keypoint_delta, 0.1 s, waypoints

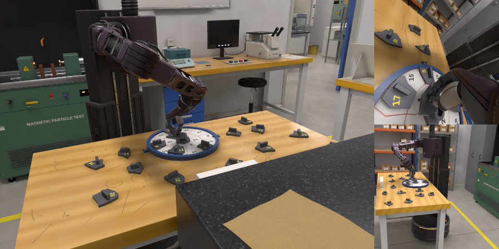R -54 424 1004, 10 99 10, -93 5 37, 6, tips 13 31 104, 20 49 105, 5 49 105, -8 35 47, -18 35 43. Base. Camera 497, -1 36 93, 100 3 0

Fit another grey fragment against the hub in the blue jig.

R500504501494501502505500498t502510497i499494498m499496497r500499501l501499501 B500500500
